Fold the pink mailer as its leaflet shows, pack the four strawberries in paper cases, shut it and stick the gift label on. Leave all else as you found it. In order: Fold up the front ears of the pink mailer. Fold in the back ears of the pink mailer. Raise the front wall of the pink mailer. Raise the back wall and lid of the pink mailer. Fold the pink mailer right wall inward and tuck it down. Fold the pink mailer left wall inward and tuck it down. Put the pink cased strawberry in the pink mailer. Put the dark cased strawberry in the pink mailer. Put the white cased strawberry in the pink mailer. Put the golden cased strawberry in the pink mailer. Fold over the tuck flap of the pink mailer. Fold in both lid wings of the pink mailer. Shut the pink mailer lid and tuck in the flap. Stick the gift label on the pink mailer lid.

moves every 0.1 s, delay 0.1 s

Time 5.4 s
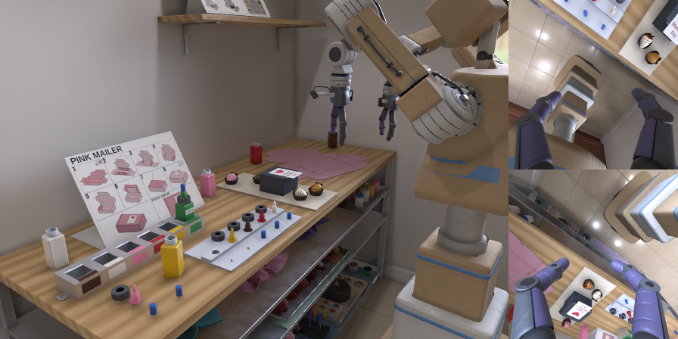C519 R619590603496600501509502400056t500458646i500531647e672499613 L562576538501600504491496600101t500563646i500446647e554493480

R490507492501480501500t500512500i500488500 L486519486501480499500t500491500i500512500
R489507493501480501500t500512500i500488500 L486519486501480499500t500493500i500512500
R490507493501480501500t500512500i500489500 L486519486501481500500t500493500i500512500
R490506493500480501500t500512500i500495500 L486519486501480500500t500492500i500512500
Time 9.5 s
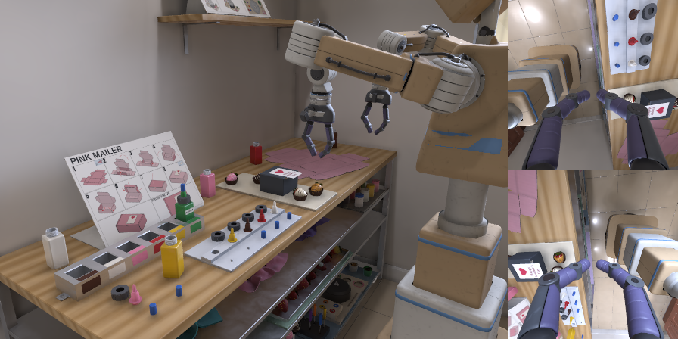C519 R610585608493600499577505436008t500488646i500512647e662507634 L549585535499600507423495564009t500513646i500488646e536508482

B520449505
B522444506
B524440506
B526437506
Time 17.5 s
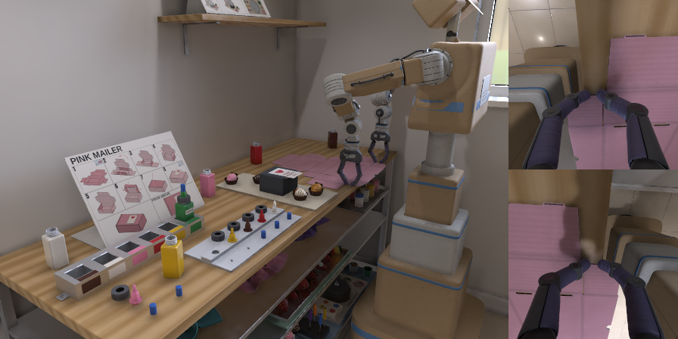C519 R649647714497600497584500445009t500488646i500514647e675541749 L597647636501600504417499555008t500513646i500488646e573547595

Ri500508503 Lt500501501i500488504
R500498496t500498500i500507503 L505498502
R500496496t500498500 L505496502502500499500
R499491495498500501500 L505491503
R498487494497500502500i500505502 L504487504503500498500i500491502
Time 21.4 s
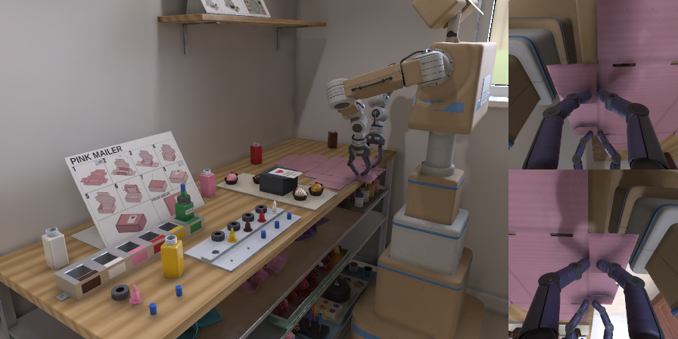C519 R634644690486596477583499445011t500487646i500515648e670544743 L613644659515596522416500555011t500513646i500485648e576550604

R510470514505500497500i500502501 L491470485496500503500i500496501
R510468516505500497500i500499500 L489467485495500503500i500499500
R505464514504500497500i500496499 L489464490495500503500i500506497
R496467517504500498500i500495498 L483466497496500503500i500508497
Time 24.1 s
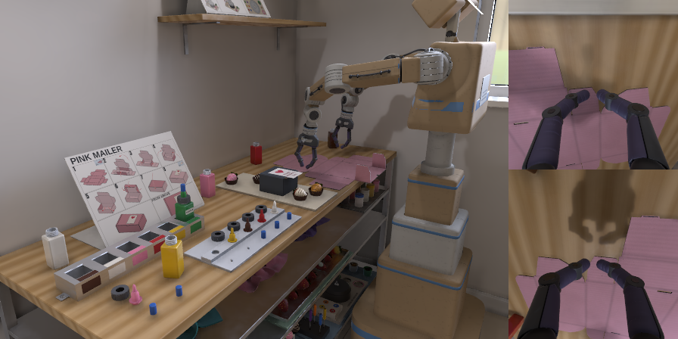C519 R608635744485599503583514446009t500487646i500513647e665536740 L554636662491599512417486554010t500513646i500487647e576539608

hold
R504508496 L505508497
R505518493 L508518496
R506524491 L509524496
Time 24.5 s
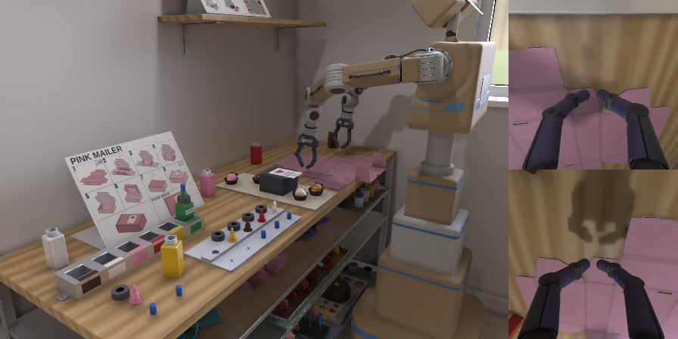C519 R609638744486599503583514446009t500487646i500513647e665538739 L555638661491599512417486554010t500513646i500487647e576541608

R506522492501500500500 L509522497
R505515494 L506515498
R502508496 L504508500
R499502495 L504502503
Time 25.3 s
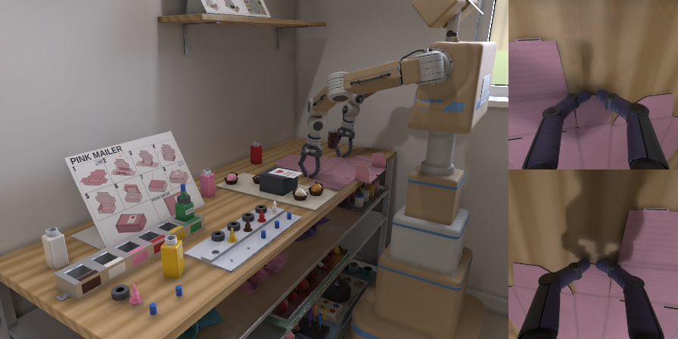C519 R609647740486599504583514446008t500487646i500512646e663544735 L557647662491599511417486554008t500513646i500489646e579546611

R493499500 L497499508501501500500i500498501
R494499499i500501501 L497499507
R495499498 L498499506i500498501
hold
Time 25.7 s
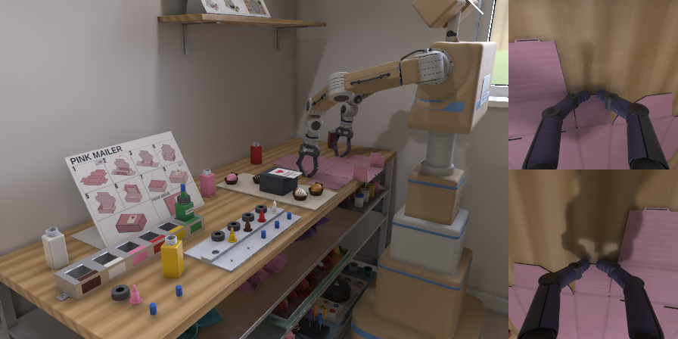C519 R607646742486599504583514445008t500487646i500512646e662545733 L555647663491599511417486555009t500513646i500488646e580547614

Ri500501500
hold
hold
R499496495i500501501 L503497503501500499500i500499502
R499494495498500501500 L503494503
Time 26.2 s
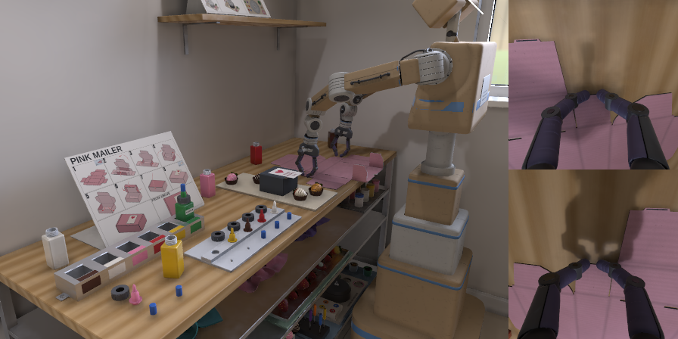C519 R606646742486599504583514445009t500487646i500513646e662545733 L555646664491599511418486555009t500513646i500487646e580547614

R499490495498500502500i500501501 L504490504502500499500
R499486494498500502500 L505486504503500499500
R498484492497499502500 L507484505503501498500
R496482490497499502500 L508483507503501498500i500500499e497489500
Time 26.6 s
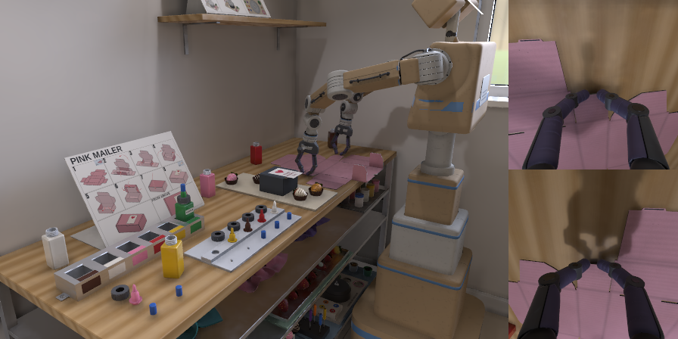C519 R606642742485599503583514445009t500487646i500513647e663541736 L555642664492599512418486555009t500513646i500487648e578544612

R495481487496499502500 L509481511503501498500
R492480485496500503500 L511479514504500497500
R490481482496500503500 L513480517505500497500
R488484480496499502500 L513484519504501497500
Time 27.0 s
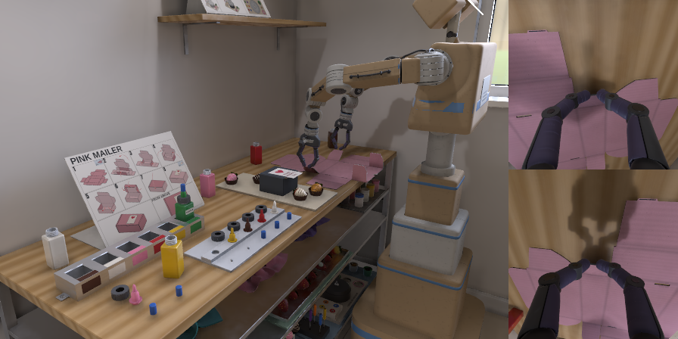C519 R604634738482598499582514445008t500487646i500511646e664537739 L557634667494599516417486555008t500513646i500489645e577539611

R487488479496499502500 L514488520504501497500i500498502
R486492479496500503500 L514492522504500498500i500497503
R486500479496500503500i500503502 L515499521503500498500
R488504478497499503500 L515502520503500498500i500499500
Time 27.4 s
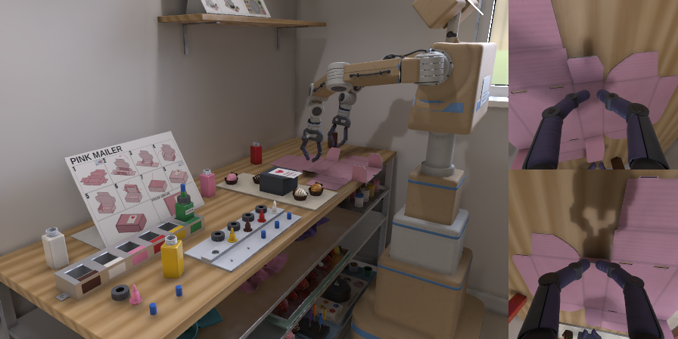C519 R598631730480598494582514445009t500487646i500513647e662536735 L562632676497598520417486555010t500513646i500486648e579538615

R489507478497499503500i500501500 L516507518504501498500i500501499
R490511479497499503500i500499500 L515512517504501498500
R491516482496500503500 L512516515504501498500
R492519485496500503500 L511519513504500498500
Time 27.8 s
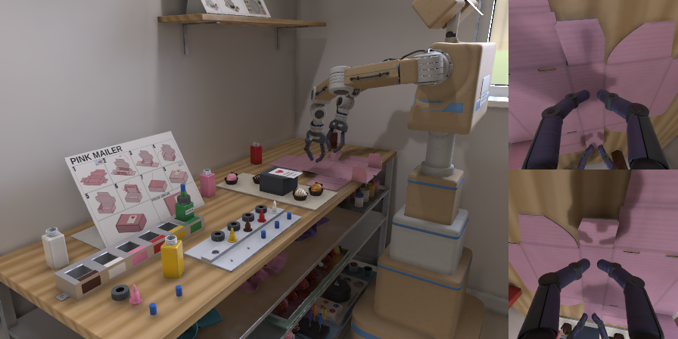C519 R593637722476597489583514445009t500487646i500513647e659542730 L568637684501597525418486555009t500513646i500487647e583543620

R493521488496499503500 L510521512505500498500
R494521489497499503500 L509520510504501498500
R497513493498500502500 L506512505
L503503501501500500500
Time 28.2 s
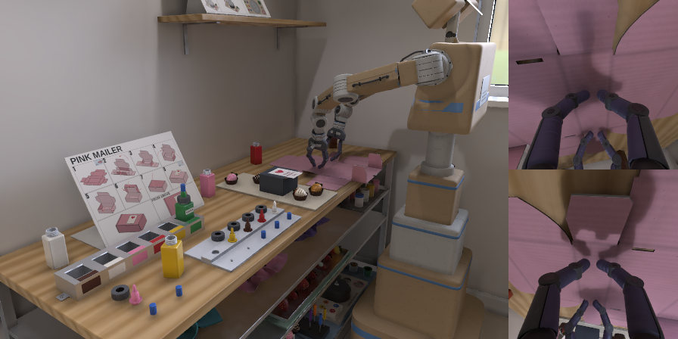C519 R590645717474595484583514445009t500487646i500512647e658550723 L571645688504595529418486555009t500513646i500487647e587550623

hold
hold
hold
R503496500 L501497498
R506486503502500499500 L498487494499500501500
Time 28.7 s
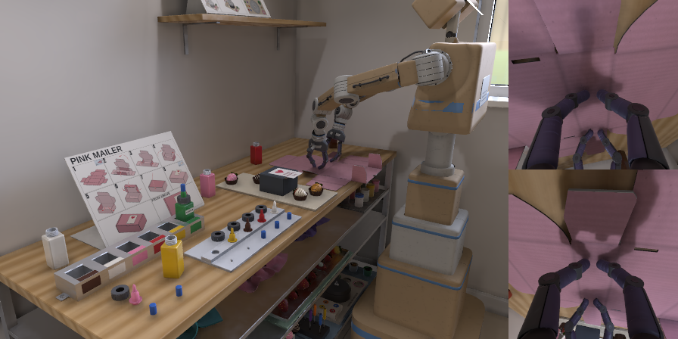C519 R590645717473595484582514445009t500487646i500512647e658549723 L571645688504595530418486555009t500513646i500487647e587550623

R509475508504501498500 L496475489497499502500
R513469513505501497500 L494469484496499503500
R517469513504501496500 L495469480495499503500
R520466507504500496500 L500465480495500502500
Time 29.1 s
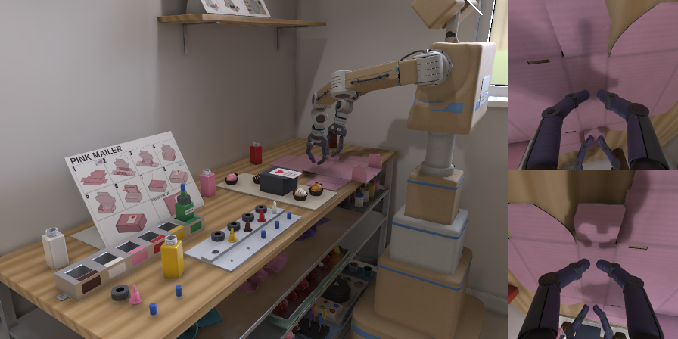C519 R593636721476596490582515445009t500487646i500512647e660539732 L568636684500597526418485555009t500513646i500487647e581541617

R521466497503500497500 L509465484496500501500
R527475481502500500500 L518477492499500499500
R533488467501500502500 L524493500501500495500
R537494459500500502500 L527501503502500493500
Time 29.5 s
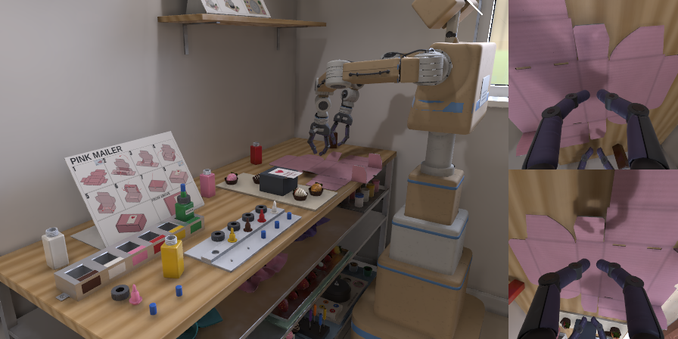C519 R603625718477597494582516445009t500487646i500512647e665532741 L572626679500597523417487555009t500513646i500487647e577536613

R538496458500500502500 L528502504503501493500
R537498458500500503500 L526501504503501493500
R538500458500499503500e497504497 L527501505503501493500e502504502
R538507460501499503500e493508491 L528502505503500493500
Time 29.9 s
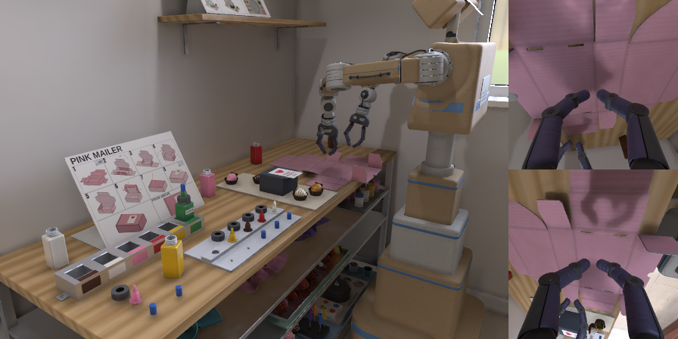C519 R618624701472596494581520445009t500487646i500512647e667533742 L583627681510596527417493555009t500513646i500487647e577538612

R538515466502500504500e491516486 L527502504503500494500
R538523467503500505500 L527502504503500493500
R534525473503500505500 L524501503502501494500
R522517483502500503500 L516500502502501496500
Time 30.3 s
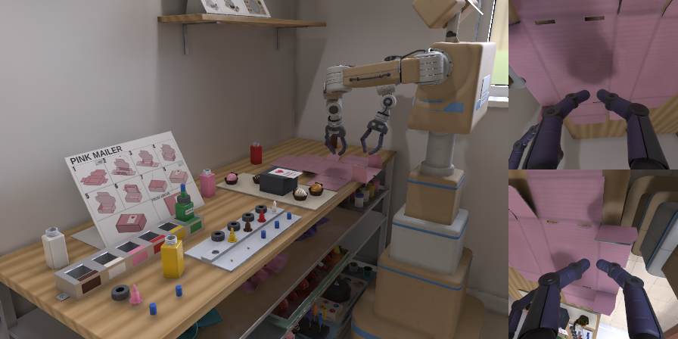C519 R633631687466594497580527447008t500487646i500512647e662542735 L595628683518594530416499555009t500513646i500487647e578541612

R509506494
hold
hold
hold
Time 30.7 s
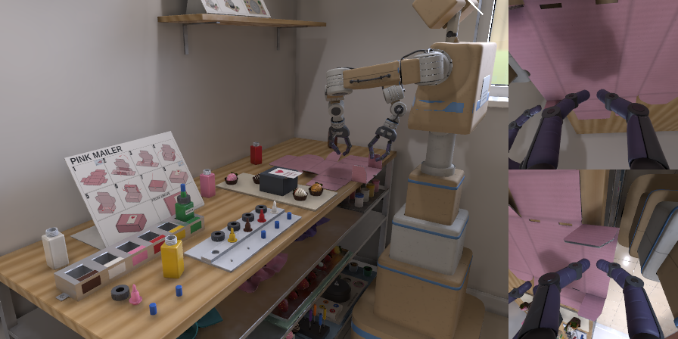C519 R636634684465594499579529447008t500487646i500512647e662544733 L597628684521593531417500556009t500513646i500487647e578542612

hold
hold
R500498499
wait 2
R501499500
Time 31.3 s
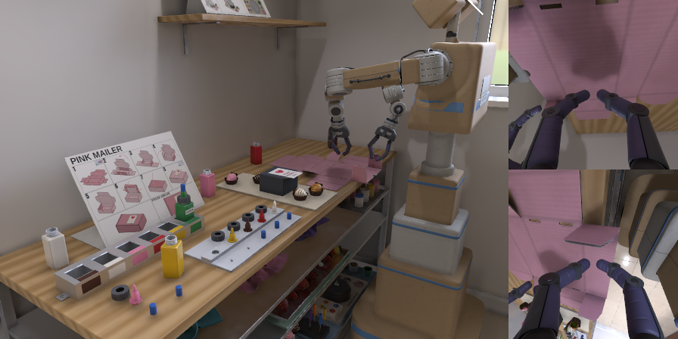C519 R636634684465594498579529447008t500487646i500512647e662544733 L597628684521593531417500556009t500513646i500487647e578542612

hold
Re497492498
Re491479491
R501498499e487470484
Re486467481
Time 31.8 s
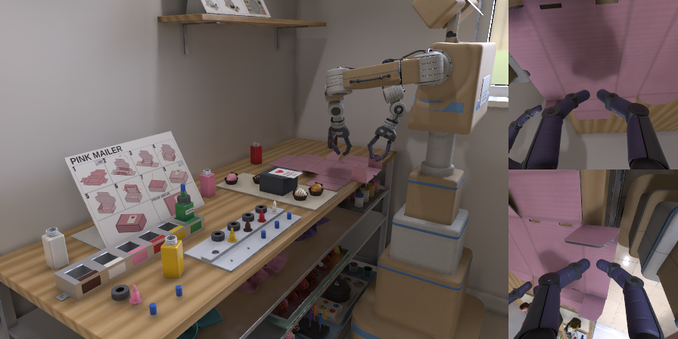C519 R636634685464593499579529447008t500487646i500512647e658536730 L597628684521593531417500556009t500513646i500487647e578542612

R501497499e488469480 L501498499
R496484502e495467489 L494493495499499501500
R489471504499499500500e503464502 L485489491498499503500
R475474509497499499500 L477490486497499504500
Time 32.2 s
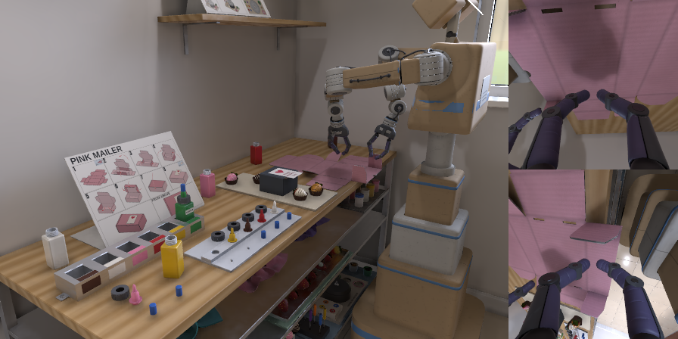C519 R634629685464593498580529447008t500487646i500512647e655523724 L594626682519593530416499555009t500513646i500487647e577540610

R460487514494498498500 L473494484496499505500
R451496518493498498500 L470498482496499506500
R450498519492498498500 L470498483496500507500
R450498518493498499500 L471498482496499506500
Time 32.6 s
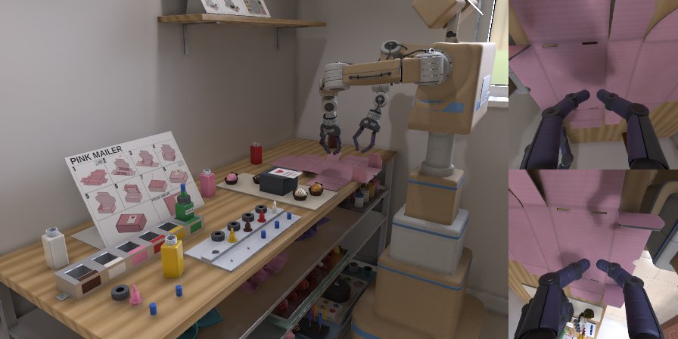C519 R615626691468594489582521447008t500487646i500512647e660521733 L582625675511596525416495554009t500513646i500487647e575536607

R450498518493498499500e497510497 L471498482496499506500
R451499517493498499500 L471498481496499506500
R451500518493499499500 L470498481496499506500
R458509516494499499500 L470498483496499506500
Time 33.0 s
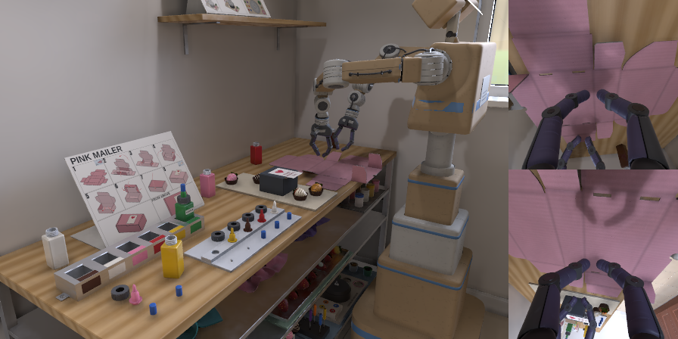C519 R594626699471593478584514447008t500487646i500512647e658527729 L568625667503598520416492553009t500513646i500487647e573534604

R465519513495499499500 L471499483496499506500
R480530507 L472502482496499507500
R493537503 L473505483496499507500
R501534500 L482513489497499505500
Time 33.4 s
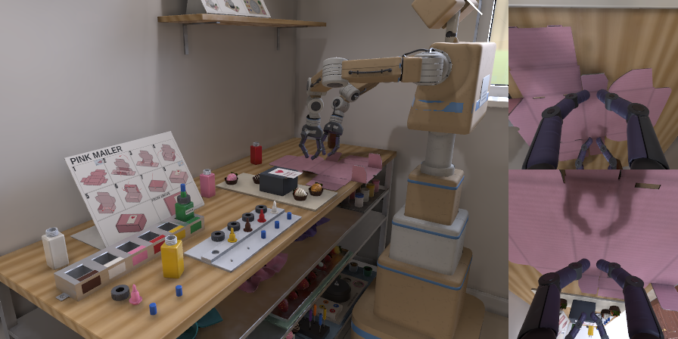C519 R584637702473593473585510448008t500487646i500512647e654543718 L556626660494599515416487553009t500513646i500487647e573533603

R503527500 L491522495
R503519501 L499527498
R502513500 L501527500
R503506499 L502517501
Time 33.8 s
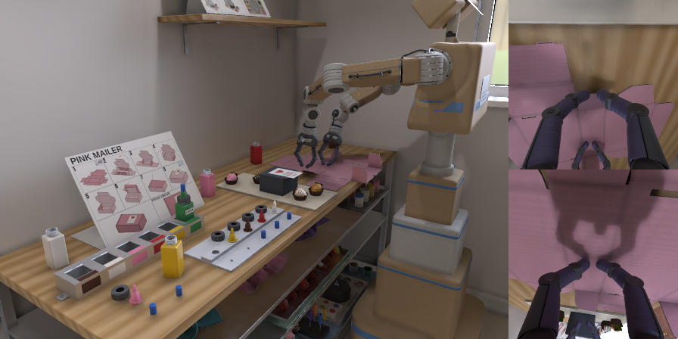C519 R583646702472592473585510448007t500487646i500511646e655554711 L553637659493599513416487553009t500513646i500487647e574540605

hold
Ri500503502 L501500501
R502504501
Ri500504503
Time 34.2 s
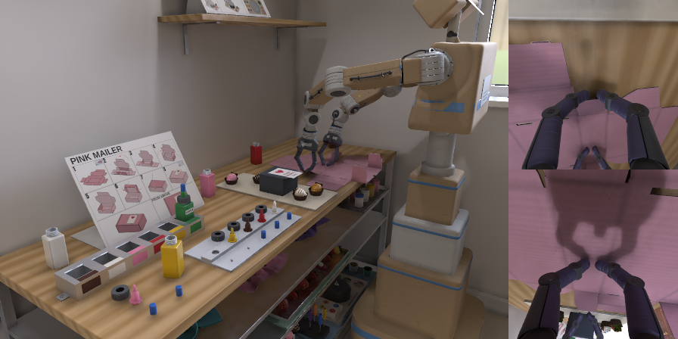C519 R583646702473592473585510448007t500488646i500511645e655555709 L553639659492599513416486553009t500513646i500487647e575541606

Ri500504503
Rt500504498i500498500
Rt500507497i500493498
Rt500510496i500488496
Rt500509496i500487495 L501498501
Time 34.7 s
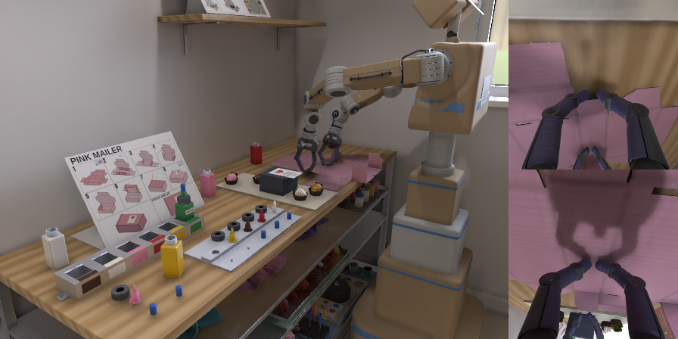C519 R583647702472592474585511448000t500492644i500508643e655556709 L553639659492599513416486553009t500513646i500487647e575541606

Rt500505498i500492497
R507502499t500502500i500495499
Rt500501500i500497500
Rt500500501i500499501
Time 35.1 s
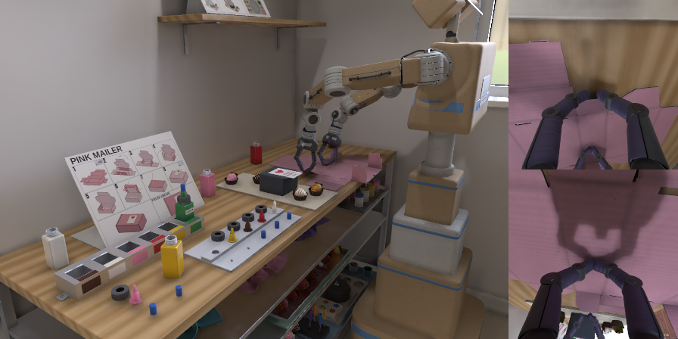C519 R582647702471592474584511448000t500493643i500505643e655555709 L553639659492599513416486553009t500513646i500487647e575541606

Rt500498501i500502501 L502500501
Rt500497502i500503502 L505502506
Ri500504502 L508499509501501500500
Rt500496502i500505503 L509490510502501499500
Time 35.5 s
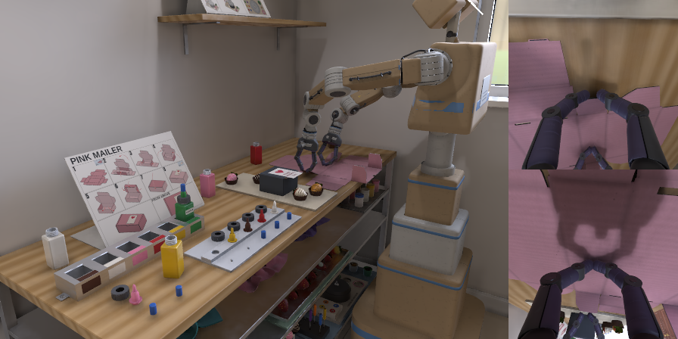C519 R583647702471592474584511448000t500493643i500506643e655555709 L554640661492599513416486553009t500513646i500487647e576542607

L510482513503501498500
Ri500506503 L512482516503501498500t500498499i500503499
Rt500496502 L513484518503501498500t500495498i500507497
L514488519503501498500t500492497i500512495
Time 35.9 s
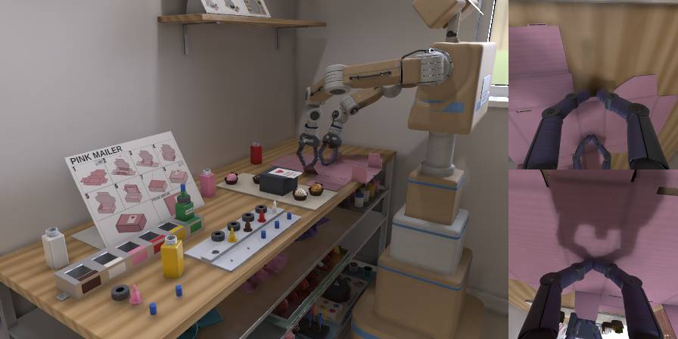C519 R583647702472592474584511448000t500492644i500506643e655555709 L557633665494598517416486553008t500513645i500489646e575538608

Rt500496502 L515493519503500498500t500493497i500511495
L516499520503500497500t500495498i500507497
L516507520503501497500t500498500i500503499
L516514519503501497500t500499501i500502500
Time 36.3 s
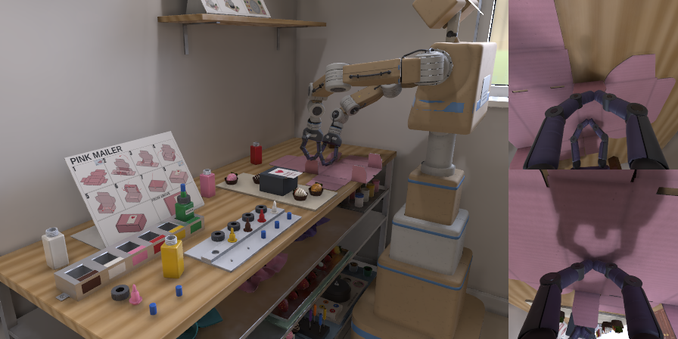C519 R583647702472592474584511448000t500492644i500506643e655555709 L562630674497598522416486553000t500508643i500495643e577539612

L514522516503501498500
L512525516504501497500t500504502i500493503
Rt500496502i500506503 L511521514504501497500t500504502i500493503
Rt500496502 L510521512504500498500
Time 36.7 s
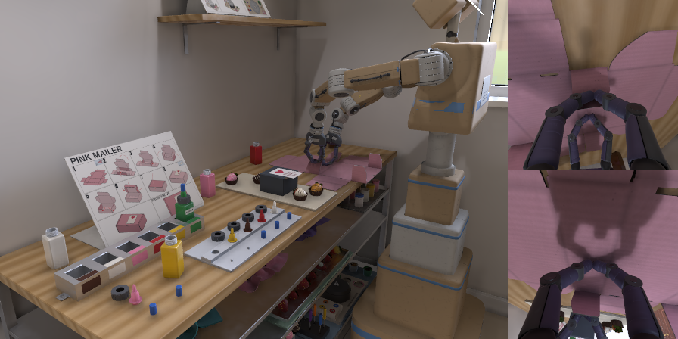C519 R583647702472592474585511448000t500492644i500507643e655555709 L567639681501596527416487553001t500510645i500493645e582546617

Ri500505503 L507518509503500499500i500494502
L504509504
L502501501501500500500i500495501
L502501500i500495502
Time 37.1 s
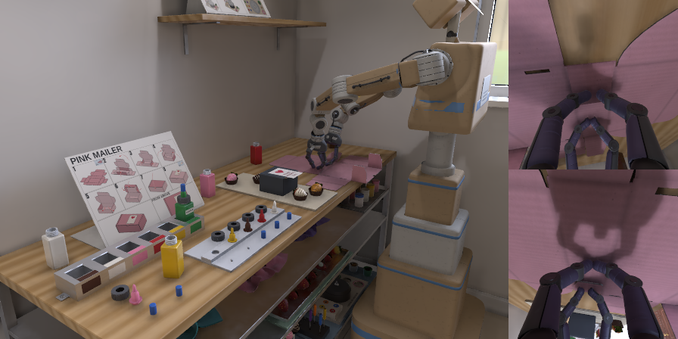C519 R583647702472592474585511448000t500492644i500506643e655555709 L569645684503596529416486553006t500513646i500490645e584550619

R505498500 L501495498500500501500
R505488500i500506503 L498484494498500502500i500494503
R504475500500501500500 L494473488496499503500
R503462499t500498500e499469524 L493468482495499503500
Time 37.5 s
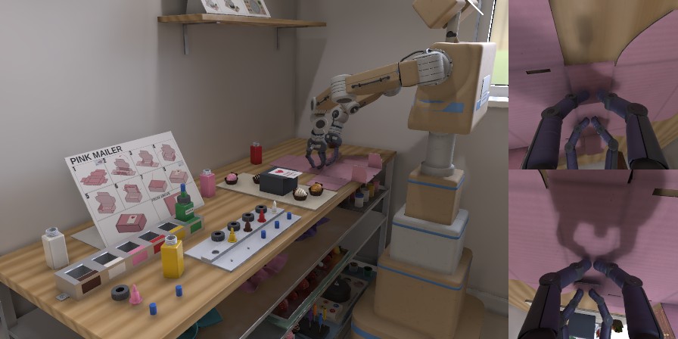C519 R583644702472592474584511447005t500488646i500510646e654549715 L568641683502596528417486553011t500513646i500485647e581546616

R504455499t500499500 L497466479495499503500i500499501e488473487
R504454499 L505464481496499502500i500502499e489472489
R503462500 L509469486497500501500i500503499
R503479500 L506482493i500503499
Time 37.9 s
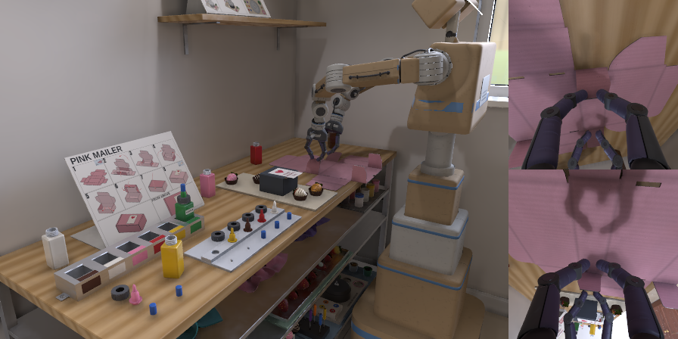C519 R583627702471592475584512447008t500487646i500512646e655535724 L567628675497597523416485553011t500513646i500485648e576535610

L503494498499500500500
R502499500
hold
hold
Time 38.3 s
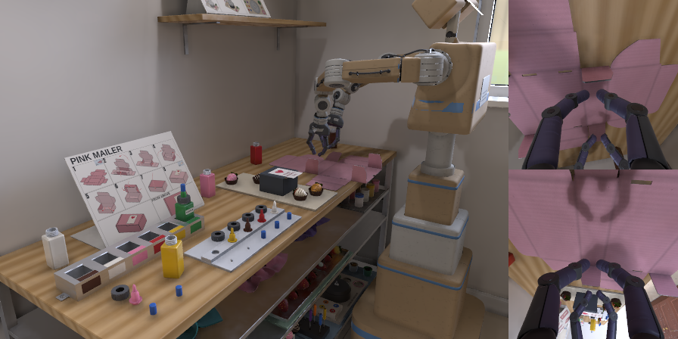C519 R583624702472592474584511447008t500487646i500512646e655534724 L568625674497598521416486553009t500513646i500487647e576534610

hold
R513498518503500499500 L512499519505501495500
R523499537507501497500 L522501538510502491500
R528499546508501496500 L525507545511502490500
